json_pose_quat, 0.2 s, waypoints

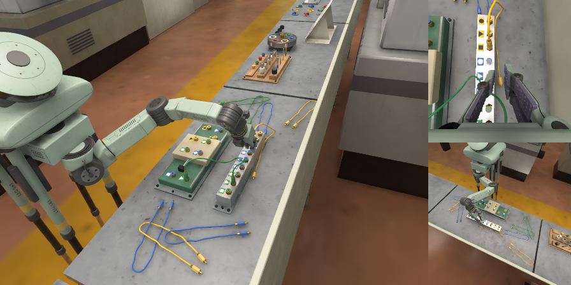R 777 329 155, 10 49 -87, 99 -1 10, 18. Base. Camera 1082 -490 893, -38 68 -63, 90 42 -9
{"arm": {"position": [0.777, 0.329, 0.155], "rotation": [0.143, -0.676, -0.689, -0.216], "gripper": 0.018}, "base": [0.000, 0.000, 0.000]}

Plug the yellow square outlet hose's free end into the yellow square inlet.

{"arm": {"position": [0.789, 0.320, 0.117], "rotation": [0.118, -0.661, -0.726, -0.150]}}
